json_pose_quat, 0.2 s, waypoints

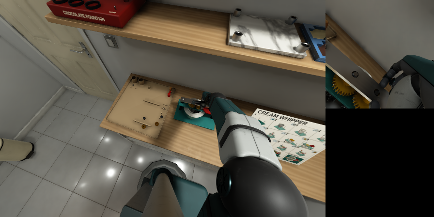R 59 636 159, 2 -4 -100, 0 100 -4, 17, tips 18 24 108, 18 68 108, 6 45 63. Base. Head 107 63. Camera -78 233 776, -14 43 -89, 95 30 0
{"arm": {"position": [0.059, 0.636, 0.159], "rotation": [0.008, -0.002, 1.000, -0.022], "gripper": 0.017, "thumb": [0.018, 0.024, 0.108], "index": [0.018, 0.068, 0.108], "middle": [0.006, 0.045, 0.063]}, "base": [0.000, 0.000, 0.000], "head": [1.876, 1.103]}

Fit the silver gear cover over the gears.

{"arm": {"position": [0.059, 0.635, 0.158], "rotation": [0.008, -0.003, 1.000, -0.022], "gripper": 0.002, "thumb": [0.018, 0.041, 0.100], "index": [0.020, 0.052, 0.100]}, "head": [1.874, 1.103]}
